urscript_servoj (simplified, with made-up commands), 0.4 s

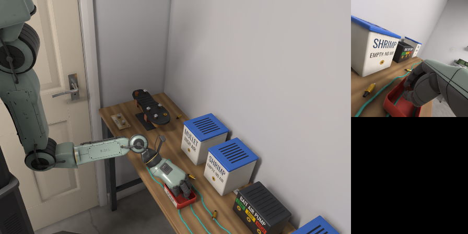R joints 41 -5 104 -40 -59 69, 396 -410 34, 22 -30 -93, -13 -95 27, 9, tips 19 42 148, 31 69 149, 8 71 150, -14 51 67. Torso joints 749. Base. Camera -297 -788 1014, 66 43 -62, 60 -79 9
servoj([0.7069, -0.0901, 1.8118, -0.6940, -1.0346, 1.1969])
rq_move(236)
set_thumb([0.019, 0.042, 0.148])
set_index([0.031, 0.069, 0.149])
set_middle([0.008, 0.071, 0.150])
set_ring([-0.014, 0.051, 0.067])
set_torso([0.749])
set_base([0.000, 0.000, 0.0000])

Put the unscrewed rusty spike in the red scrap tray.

servoj([0.7071, -0.0892, 1.7818, -0.7045, -1.0122, 1.2183])
rq_move(255)
set_thumb([0.020, 0.056, 0.144])
set_index([0.029, 0.063, 0.147])
set_middle([0.008, 0.062, 0.146])
set_ring([-0.014, 0.052, 0.067])
set_base([0.000, 0.000, -0.0003])
